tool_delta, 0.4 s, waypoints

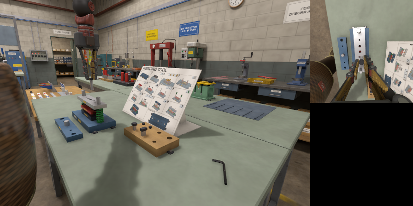R -293 72 719, 1 100 0, 76 -1 65, 16. Base. Camera 1178, 1 26 96, 100 -2 0

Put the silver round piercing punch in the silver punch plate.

R545493536500501500493
